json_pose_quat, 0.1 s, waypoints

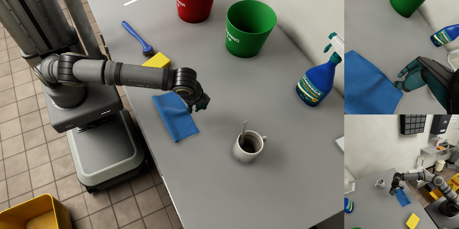R 398 404 53, 1 -29 -96, 0 96 -29, 6, tips 12 26 105, 13 52 105, 5 37 62. Camera 784 173 842, -45 17 -88, 40 92 -2
{"arm": {"position": [0.398, 0.404, 0.053], "rotation": [0.002, -0.002, 0.989, -0.148], "gripper": 0.006, "thumb": [0.012, 0.026, 0.105], "index": [0.013, 0.052, 0.105], "middle": [0.005, 0.037, 0.062]}}

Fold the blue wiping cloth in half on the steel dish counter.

{"arm": {"position": [0.393, 0.373, 0.078], "rotation": [-0.001, 0.076, 0.991, -0.112], "gripper": 0.023, "thumb": [0.013, 0.012, 0.105], "index": [0.013, 0.066, 0.105]}}
